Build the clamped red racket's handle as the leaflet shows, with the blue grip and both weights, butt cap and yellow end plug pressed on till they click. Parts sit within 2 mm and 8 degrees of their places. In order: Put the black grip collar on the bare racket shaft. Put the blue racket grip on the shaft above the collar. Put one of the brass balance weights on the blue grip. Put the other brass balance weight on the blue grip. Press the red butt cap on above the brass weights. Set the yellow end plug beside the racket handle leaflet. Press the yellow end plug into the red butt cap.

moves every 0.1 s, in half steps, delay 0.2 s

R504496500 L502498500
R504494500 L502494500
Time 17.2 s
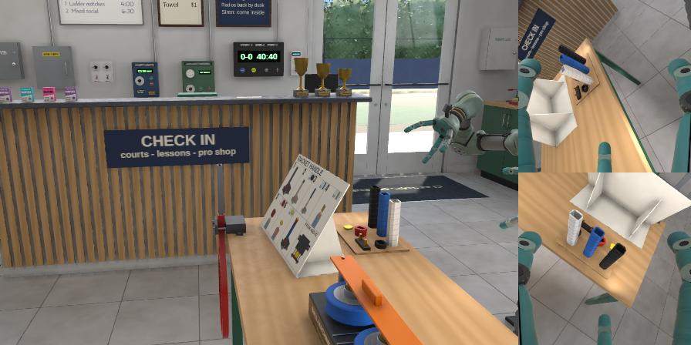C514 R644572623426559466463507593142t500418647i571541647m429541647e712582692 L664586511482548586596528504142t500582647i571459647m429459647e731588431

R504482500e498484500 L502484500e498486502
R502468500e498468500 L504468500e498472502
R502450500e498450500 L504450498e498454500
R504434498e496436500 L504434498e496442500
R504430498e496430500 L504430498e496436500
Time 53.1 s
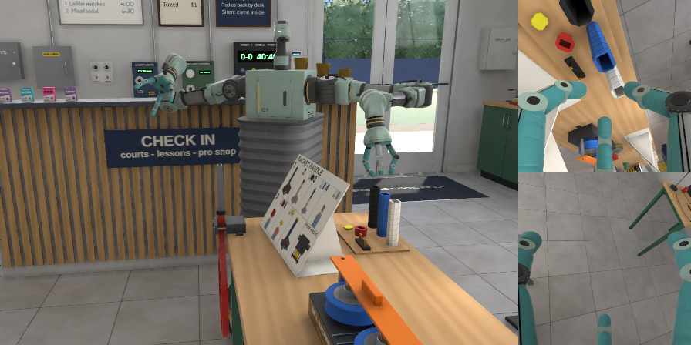C514 R393538698473559424408507538142t500418647i571541647m429541647e391547794 L602592602510594467597498523048t500533646i527484646m473484646e650531666

hold
hold
hold
hold
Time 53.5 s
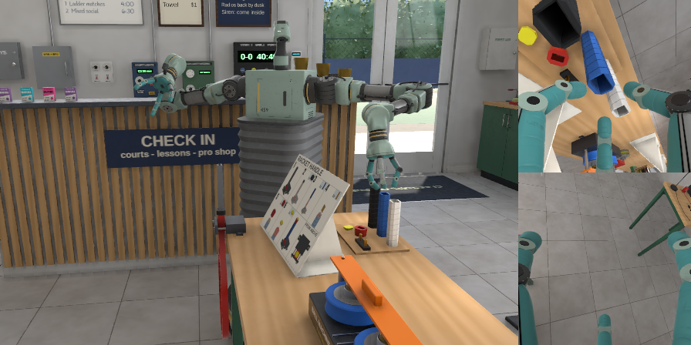C514 R393538698473559424408507538142t500418647i571541647m429541647e391547794 L604601602510594467598496519048t500533646i527484646m473484646e651532667

L498512502500502500500
L498526504
L498540504500504500500
L500544504500506500500
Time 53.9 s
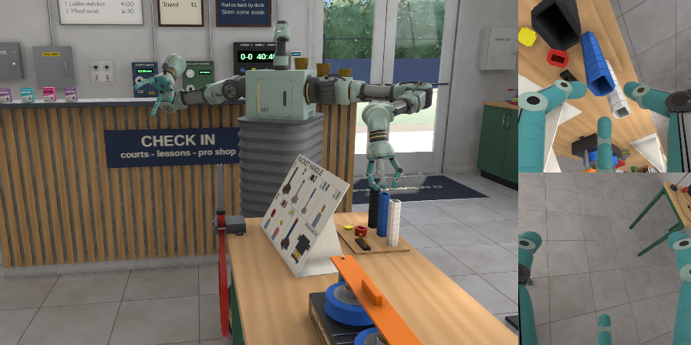C514 R393538698473559424408507538142t500418647i571541647m429541647e391547794 L604601602510594467598496518048t500533646i527484646m473484646e651532667

L500546504
L500542504500504500500
L500530504
L500516502500502500500
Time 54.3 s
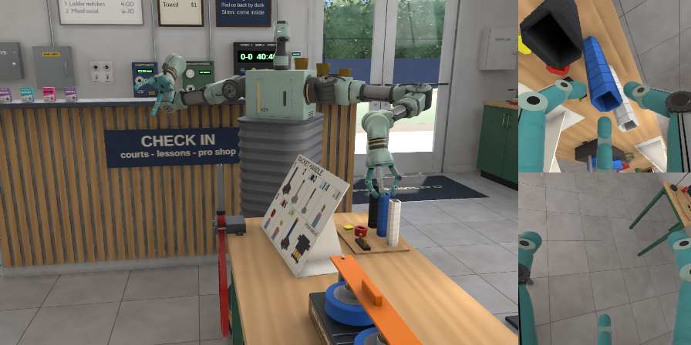C514 R393538698473559424408507538142t500418647i571541647m429541647e391547794 L604609602509594467599496516048t500533646i527484646m473484646e650533666

hold
Lt500497500i497502500m503502500
Lt500496500i496502500m504502500
Lt500496500m504502500
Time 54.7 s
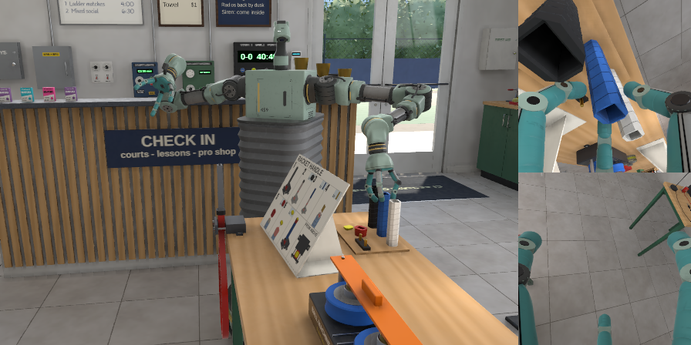C514 R393538698473559424408507538142t500418647i571541647m429541647e391547794 L604612602509594467599496515048t500533646i527484646m473484646e650534665

Lt500496500i496502500m504502500
Lt500496500i496502500m504502500
Lt500496500i496502500m503502500
Lt500496500i496502500m504502500
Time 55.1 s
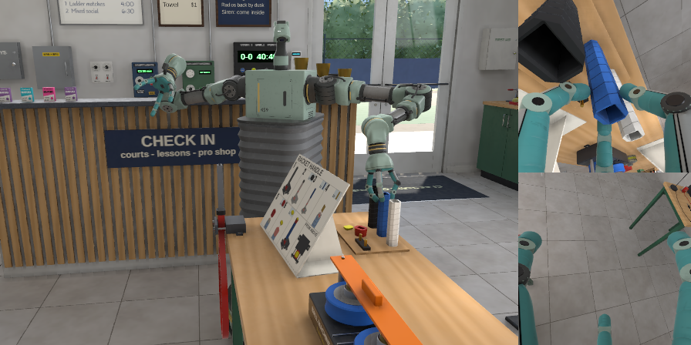C514 R393538698473559424408507538142t500418647i571541647m429541647e391547794 L604612602509594467599496515038t500527646i523487646m477486646e650534665

Lt500499500i499500500m500501500
Lt500494498i492505497m508505497
Lt500488495i485509492m515509492
L500494502t500484493i480512489m520512489
L500478502
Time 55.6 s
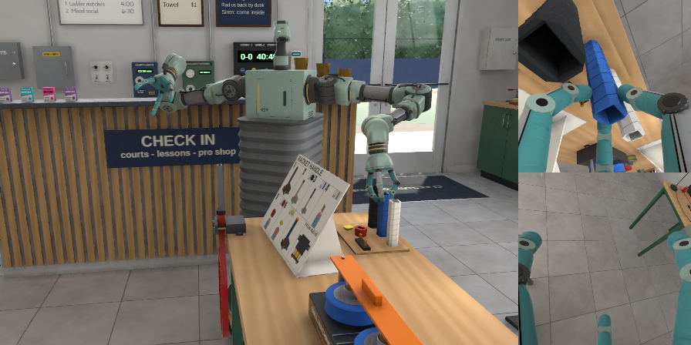C514 R393538698473559424408507538142t500418647i571541647m429541647e391547794 L604612602509594467599496515033t500525647i521488647m479488647e650534665

L500458502i482511490
L500434502m517511491
L500418502
L500406502498500500500
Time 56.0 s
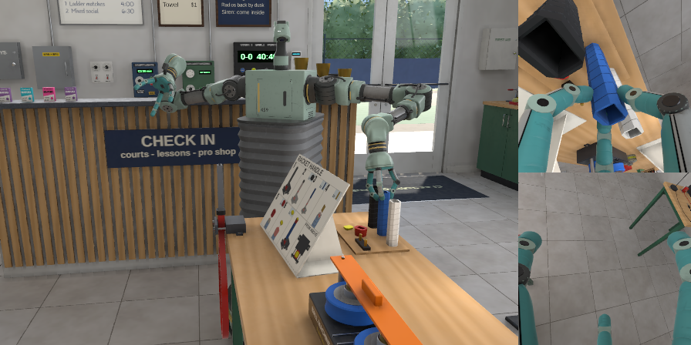C514 R393538698473559424408507538142t500418647i571541647m429541647e391547794 L604610602509594467599496515030t500524646i519488646m481489645e650534666

L496398502496500500500
L488382500494500498500
L478368496492500498500
L462358494490500498500
